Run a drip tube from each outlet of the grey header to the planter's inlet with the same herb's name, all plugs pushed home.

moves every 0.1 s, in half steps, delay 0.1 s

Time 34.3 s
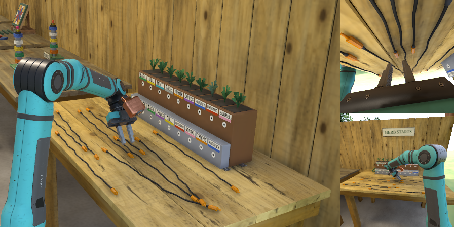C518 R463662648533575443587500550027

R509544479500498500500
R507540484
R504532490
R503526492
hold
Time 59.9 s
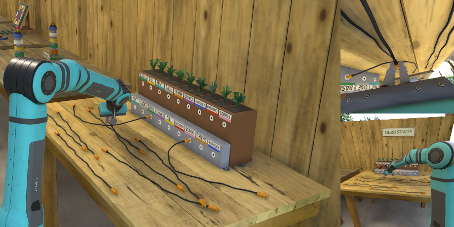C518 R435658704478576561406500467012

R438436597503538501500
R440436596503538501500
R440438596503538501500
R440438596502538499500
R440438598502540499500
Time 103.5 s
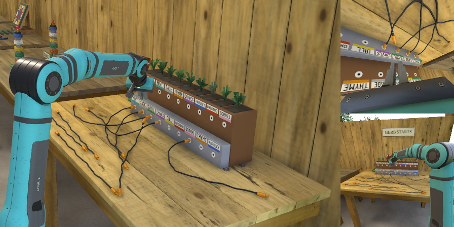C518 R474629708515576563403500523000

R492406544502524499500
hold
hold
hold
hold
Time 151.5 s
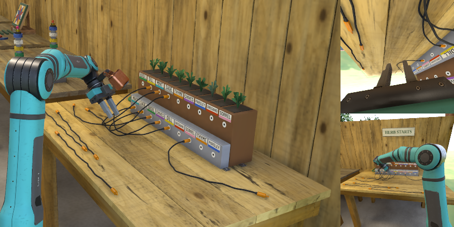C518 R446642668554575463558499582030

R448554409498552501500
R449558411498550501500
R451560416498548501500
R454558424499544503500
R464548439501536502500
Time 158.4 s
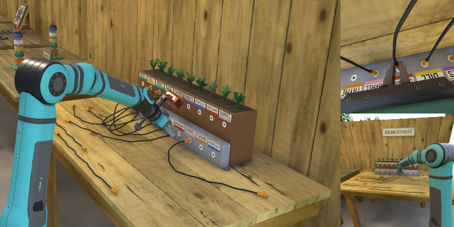C518 R507663681556576534447500585012

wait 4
R502496499500498500500
R507496501
R510496504
R514496507
R514496507502498499500
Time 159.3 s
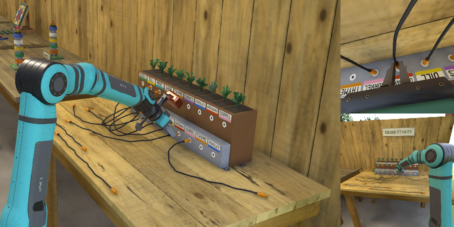C518 R508663681556576535446501584012

R514498507
R516498507503500497500
R518498508
R521498509
R521498509505500496500
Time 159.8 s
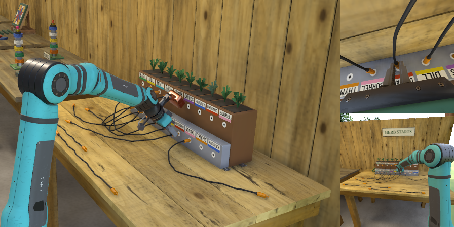C518 R510663683556575535446500584012

R524498512504500494500
R527498513
R527498513
R521498509
R504496500503500497500
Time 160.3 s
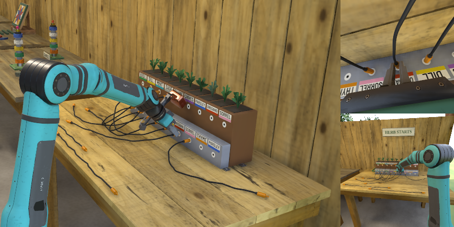C518 R511663684556575535446500584012

R494494496500500500500
R491494495
R493494494501500502500
hold
R495494493
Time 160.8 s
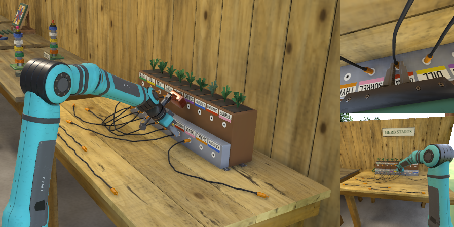C518 R511663684556575535446500584012

hold
hold
R498496496500500500500
hold
R497496497
hold
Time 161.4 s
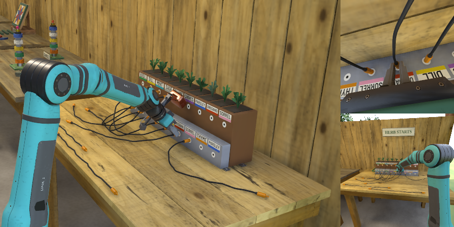C518 R511663684556575536446500584012

R499496498
hold
hold
hold
R499498498500500500518
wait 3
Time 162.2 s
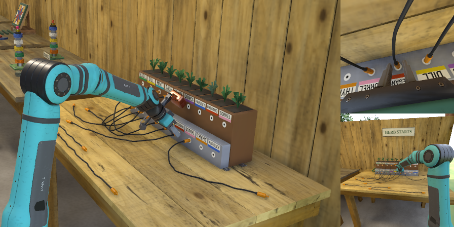C518 R511663684556575535446500584030

R496492495
R485478489
R468462480
R444454469500508500500
R421454459500518500500
R397460449500528500500
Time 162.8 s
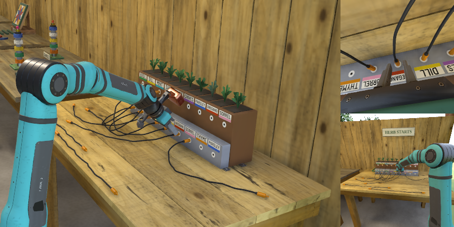C518 R508659682556575535447500585030

R382464442500534500500
R372468440500538500500
R369468439500540500500
R369470439498540501500
R369468437498540501500
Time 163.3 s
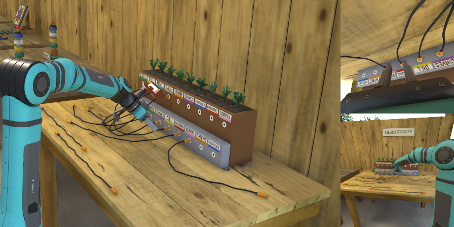C518 R485652671562575522467500594030

R369470437499540503500
R369470437501540502500
R369470437500538500500
R367470438498538501500
R367470438498538501500
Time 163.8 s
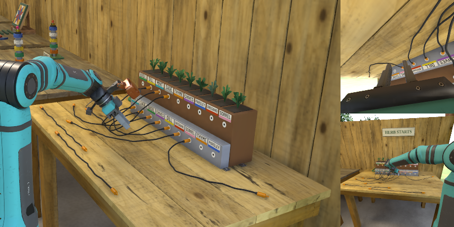C518 R459647659566575505493499600030

R367470438499540503500
R369470437499540503500
R367470438499540503500
R367470439498540501500
R367472439498542501500
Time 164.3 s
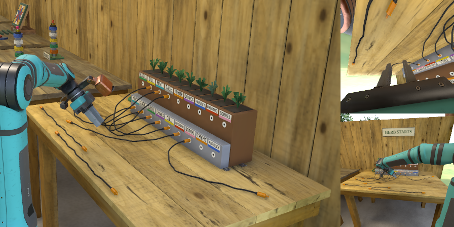C518 R433641646565575488520499598030

R372478446498544501500
R381486456499548503500
R400502478499550503500
R426518500499552503500
R459538527499552503500
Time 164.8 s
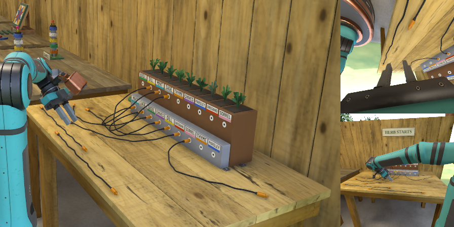C518 R409637636558575469548499588030

R491556551499552503500
R520570572498550501500
R541576585498546501500
R552576587498540501500
R555570581500534500500
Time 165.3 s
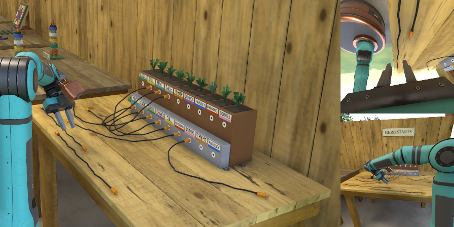C518 R407648647544575451575500566030

R545556564500526500500
R531540546502518499500
R518520523
R506508509502504499500
hold
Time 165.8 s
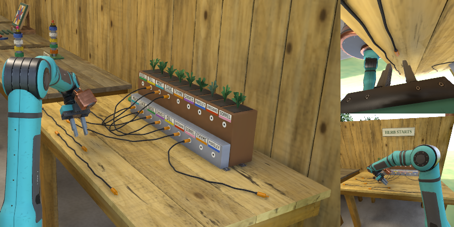C518 R415660660534575444586500551030

hold
hold
hold
R501496497
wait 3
R501508493
R505522485500498500500
R511536478500494500500
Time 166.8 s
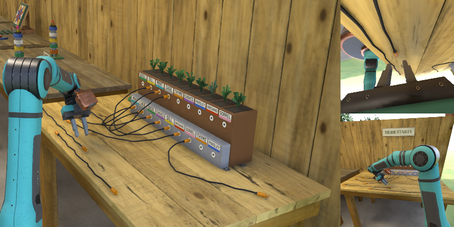C518 R415660660534575444586500551030

R513546473500492500500
R512544476
R510540481
R505532487
R503526492
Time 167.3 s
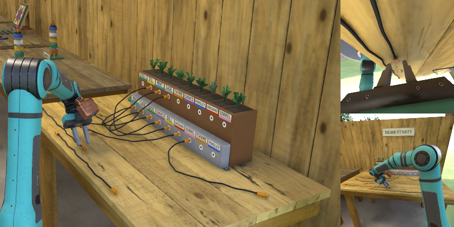C518 R418668656536575445584500554030

R500516496
hold
hold
hold
R499500498500500500470
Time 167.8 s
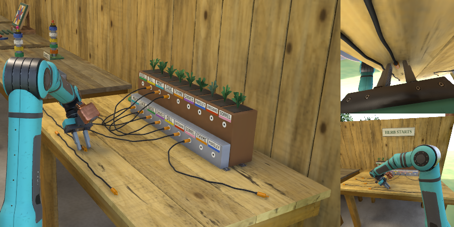C518 R418672655536575445584500554030

hold
hold
R501500497
R503492497
R505480496
R516466496502494499500
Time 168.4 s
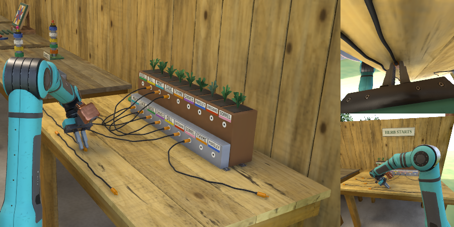C518 R418672655536575444584500554012

R530458494500486500500
R553456493500474500500
R576454491500464500500
R586458489500462500500
R582464488502464499500
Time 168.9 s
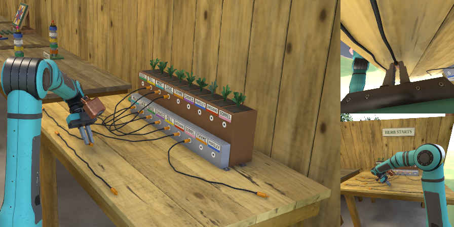C518 R425665655541575449578500563012

R577476488501466497500
R579482487501464497500
R593488484501460497500
R605492483500454500500
R616494479500450500500
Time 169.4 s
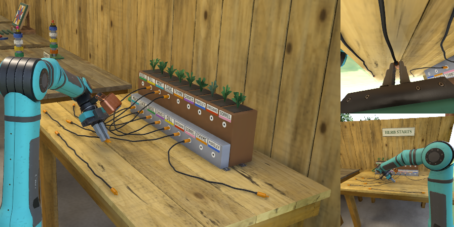C518 R442660653553575461560500580012

R623496478502448499500
R625496477501448497500
R625496477501448497500
R623498478501448497500
R625496477502448499500
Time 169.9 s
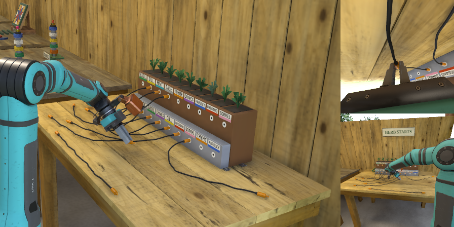C518 R466660649562576480529501596012

R624496476502448499500
R624496476502448499500
R624498476502448499500
R625496477501448497500
R621496479501450497500
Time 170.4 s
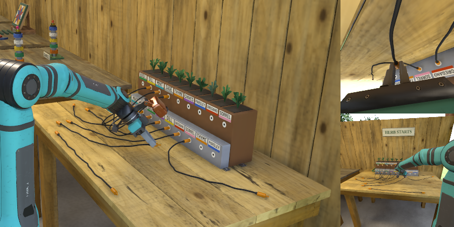C518 R491660645565576504494501600012

R614498482501450497500
R597498484502456499500
R577498488502462499500
R565500495502470499500
R565506506502474499500
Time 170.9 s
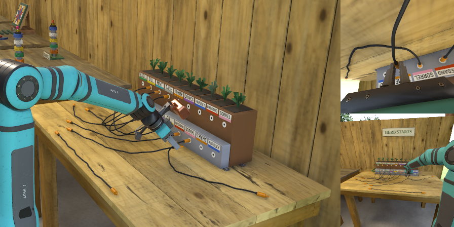C518 R513660642560576524462500593012

R564510515502476499500
R560512519502480499500
R547510520502486499500
R535504518
R523500514500496500500
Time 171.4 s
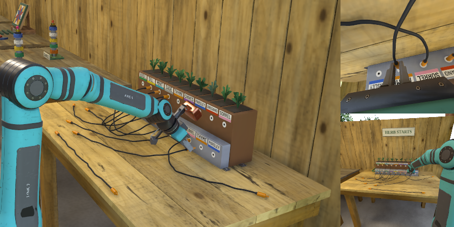C518 R525663645556576534448500585012

hold
R504498500
hold
hold
hold
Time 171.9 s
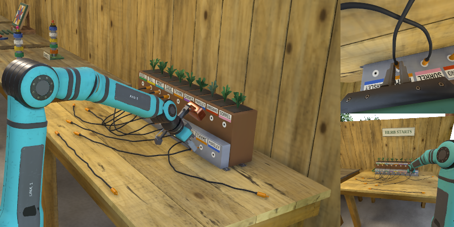C518 R528663647555576535446500584012

R504498500
R509498505
R514498507
R515496509
R514496507501500497500
R514498507
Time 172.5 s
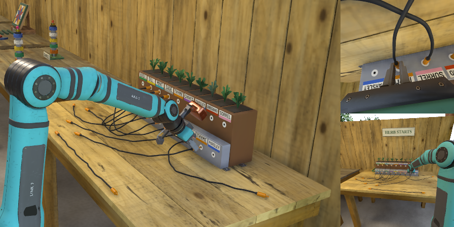C518 R530663648555576535446500584012

R514498507503500497500
R518498508
R519498510504500494500
R519498510
R522498513504500494500
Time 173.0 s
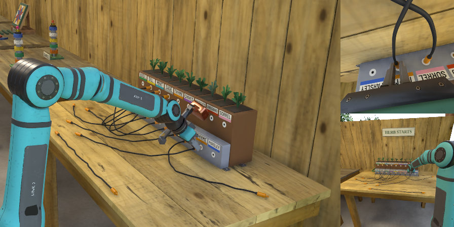C518 R532663649556575536446500584012

R525498514504500494500
R521498509
R518498508
R507496501501500497500
R494496496500500500500
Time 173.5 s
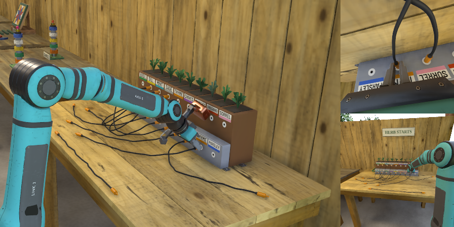C518 R533663650556575536446500584012

R491496495
hold
hold
hold
R498496496
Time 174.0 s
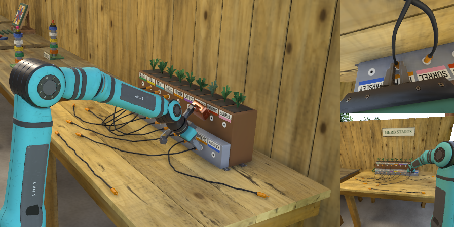C518 R533663650556575536446500584012

R497496497500500500500
hold
R497496497
R497496497500500500518
hold
hold
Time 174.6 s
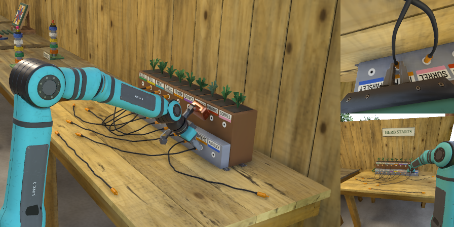C518 R533663650556575536446500584020

hold
R496492495
R485478489
R475466482500502500500
R468464474500508500500
